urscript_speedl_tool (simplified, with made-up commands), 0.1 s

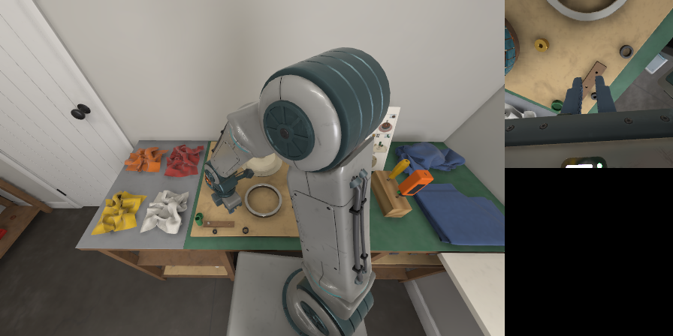R -83 607 319, 0 100 0, 60 0 -80, 17. Base. Camera 717, 0 77 64, 100 0 0

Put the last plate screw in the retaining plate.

speedl(in_tool([-0.181, -0.071, 0.025, 0.00, 0.00, 0.00]), a=5)
rq_move(215)
set_base([0.000, 0.000, 0.00])
